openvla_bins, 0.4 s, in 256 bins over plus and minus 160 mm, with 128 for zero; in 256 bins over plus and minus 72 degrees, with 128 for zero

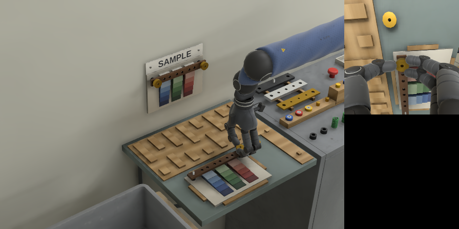R 225 115 1900, 0 82 58, 48 50 -72, 17, tips 0 -22 158, 15 17 160, -15 17 160. Base. Camera 1225, 0 -82 -57

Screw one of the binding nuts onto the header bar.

128 128 128 128 187 170 2 128 128 128 128 128 128 128 128 128 128 128 128
